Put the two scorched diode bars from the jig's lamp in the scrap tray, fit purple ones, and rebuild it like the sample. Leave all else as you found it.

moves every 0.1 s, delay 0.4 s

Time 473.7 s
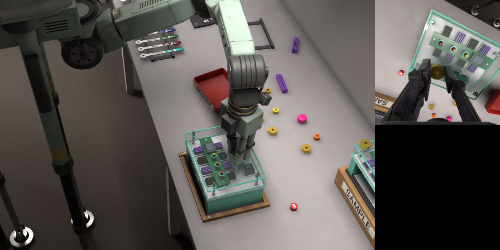C547 R530743461500600500439500579023e512694549

R535519536500519499500
R533529534500520500500
R529535530501520500500
R528537529500520499500
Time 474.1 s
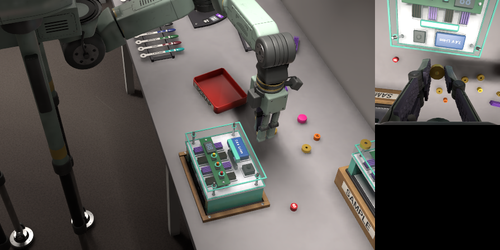C547 R547743478499600500465500594023e512698560

R527538529500520499500
R525538528500519499500
R522536523500519499500
R514531514500520499500
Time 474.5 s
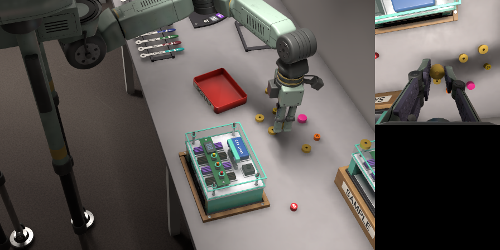C547 R561754493499600500493500600023e512706568

R506525506500519500500
R502517501500517500500
R500510500500513500513
R499504500500507499500
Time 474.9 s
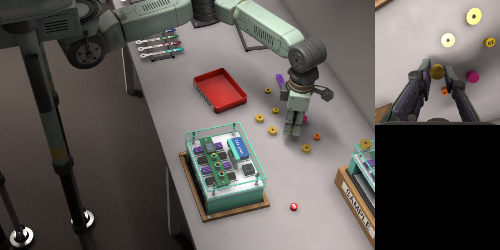C547 R572771505500600500521500598023e512715572

hold
R500499500500500500500
hold
R500500499
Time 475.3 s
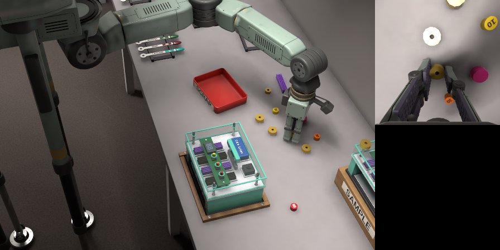C547 R573779506499600500545500589024e512719573

hold
hold
hold
R500493500
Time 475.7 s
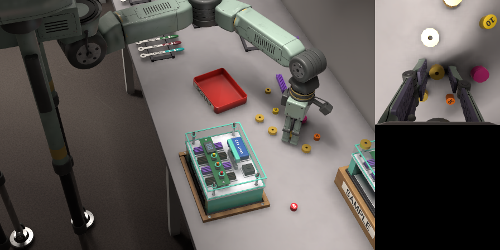C547 R573779506500600500546500589036e512719573

R500485500500500500492
R498472499500501500500
R495461496500502500500
R488455490500506500500e499480496
R481455485500510500500e500482494
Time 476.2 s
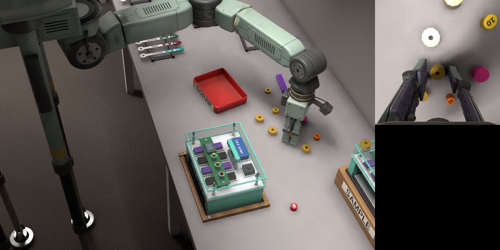C547 R573778506500600500546500589036e512719573

R476459481500512500500
R472462478500514500500
R469469476501516501500
R467477474500517501500
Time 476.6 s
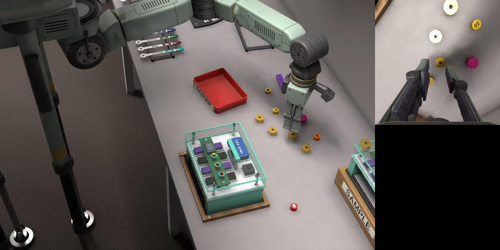C547 R571763504500600499550500587028e511712572

R466488473500518501500
R465495472500518500500
R465499472500518500500e501491489
R465500472500518501500e500486488
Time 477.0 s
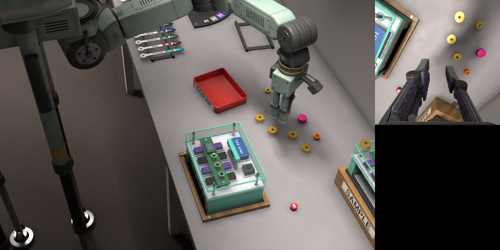C547 R559747495500600500567500574028e511704569

R465500472500518501500e501490486
R467501473500517501500
R472505478500515501500
R480509484499511500500
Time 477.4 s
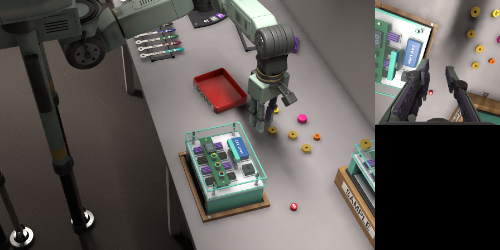C547 R544743483501600500584499554028e511701565

R489516492499505500500
R496521497
R500518499
R500512500
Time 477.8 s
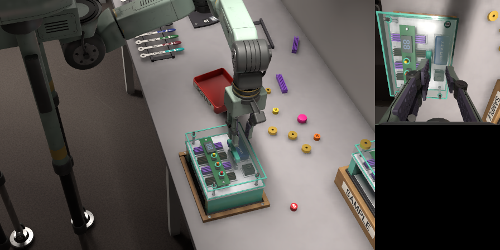C547 R530744472500600501595500531028e512698559

hold
hold
R501500500
R501500500500500500479
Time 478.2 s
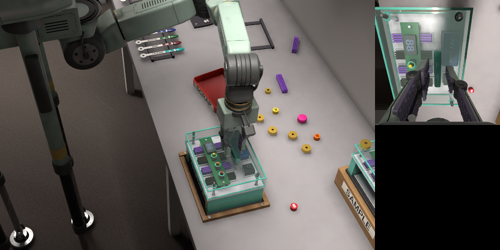C547 R527751470500600500596500527028e513702558

hold
hold
hold
hold
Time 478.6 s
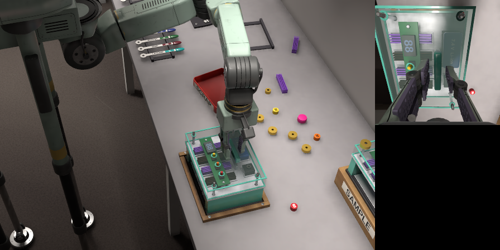C547 R527753470500600500596500527028e514703559

hold
hold
hold
hold
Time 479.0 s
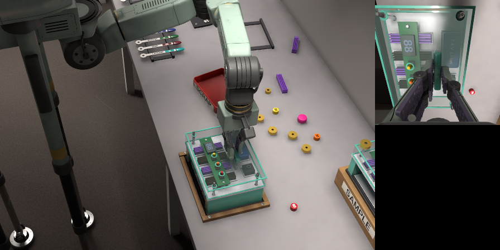C547 R527753470500600500596500527012e514703559

hold
R500493500
R500483500
R500469500
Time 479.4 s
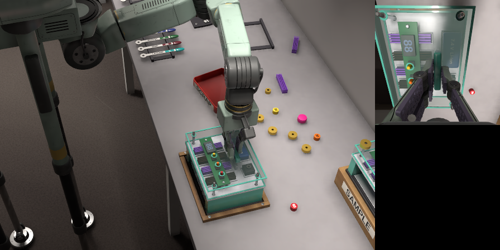C547 R527753470500600500596500527012e514703559

R500461499
R501463495
R502473489
R506487475
R509495461
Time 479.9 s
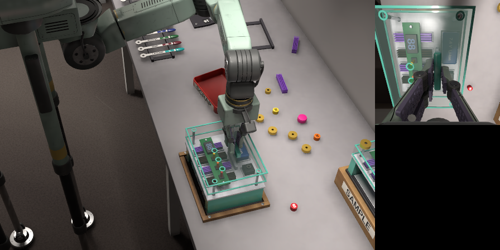C547 R527746470500600500596500527012e513699558

R512499451
R513500447
R513500446
R513501445
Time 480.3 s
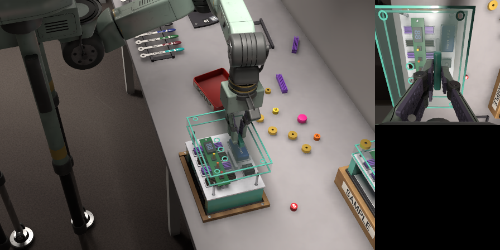C547 R529734464500600500596500527012e512694551

R513504446
R513510448
R511521454
R509533461
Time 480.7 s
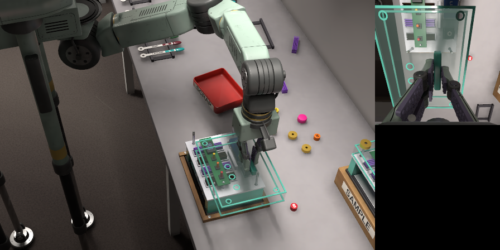C547 R534734443499600500596501527012e512694527

R507544474
R504549487
R502547496
R501541499
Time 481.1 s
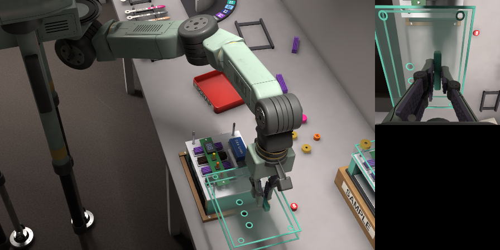C547 R539738421499600500596501527012e506698502

R500533500
R500525501
R500515500
R500509500500499500516
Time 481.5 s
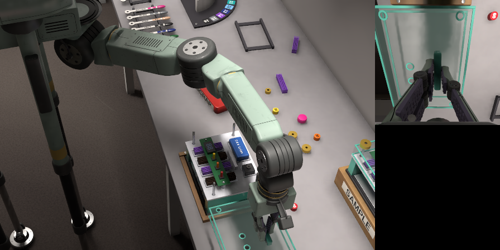C547 R541758413500600500596500527012e506707496

R500504500
hold
hold
hold
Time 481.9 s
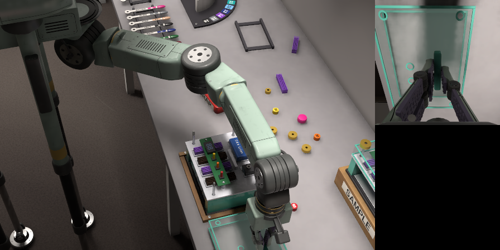C547 R541769414500600500596500527012e507713497

hold
hold
hold
R500493500
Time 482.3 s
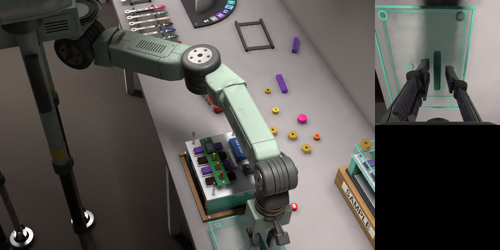C547 R541770413500600500596500528028e508713498

R500483500500500500516
R498468503
R496457508
R492454519
R487459529
R482469539
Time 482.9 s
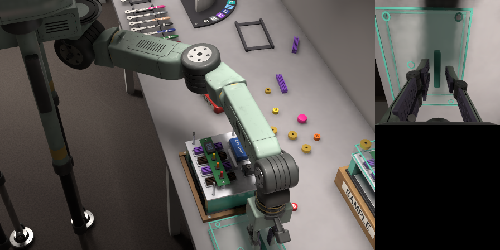C547 R541767414500600500596500528029e507712497

R479481545
R477491550
R476497552e509497557
R476500551
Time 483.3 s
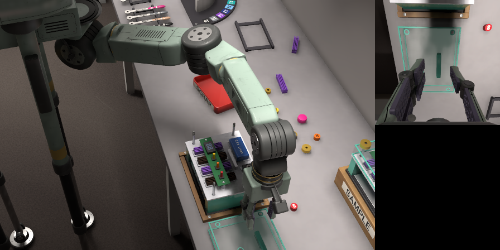C547 R537748421501600500596499528044e509702506

R476501552501501502500
R476501551
R477502548
R482506537
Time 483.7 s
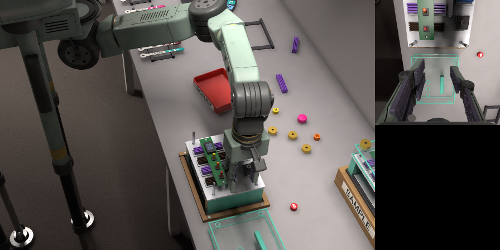C547 R528743441501600499596499528044e514697530

R487511527
R493520514
R498528505
R500528500
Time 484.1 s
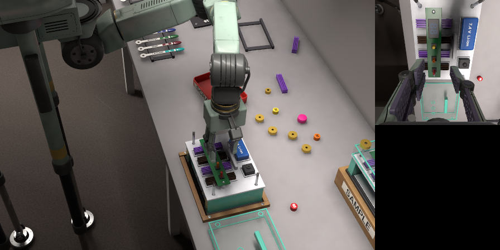C547 R518743463501600499596500527044e513696552

R500522500500500500500
R499515500
R500509500
R501504500
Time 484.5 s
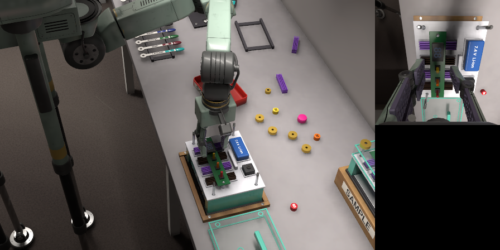C547 R514751470500600500596500527044e513700560

hold
R500501500500500500490
R500501500500500500490
R500501500500500500490
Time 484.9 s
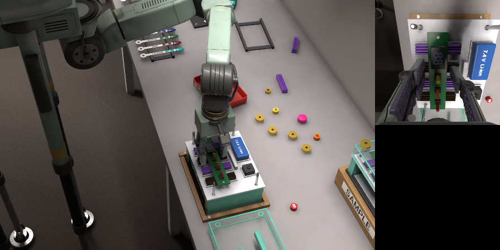C547 R514758470500600500596500527044e513703560

R500502500500500500485
hold
hold
hold
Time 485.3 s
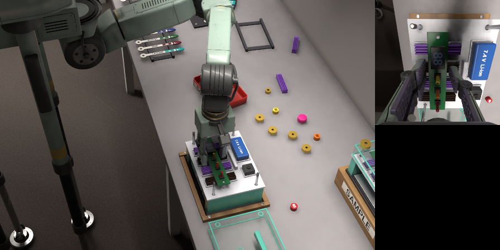C547 R514758470500600500596500527036e513703560

hold
R500502500500500500490
hold
hold
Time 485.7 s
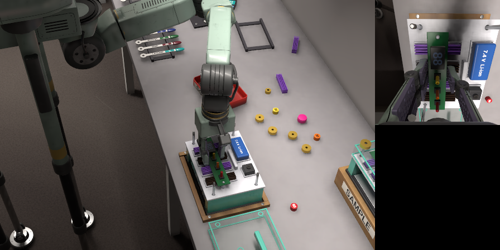C547 R514758470500600500596500527031e513703560

hold
R501502500499500503500
R501503500499500505500
R501504500498500507500
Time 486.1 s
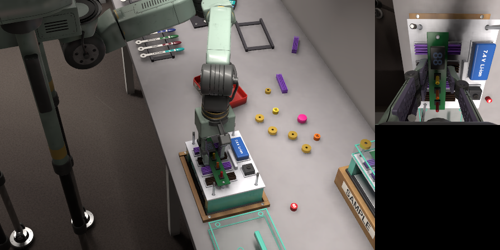C547 R514758470500600500596500527031e513703560

R501505500498500508500
R500503500499500504500
R499501500500500498500
R499499500501500497500
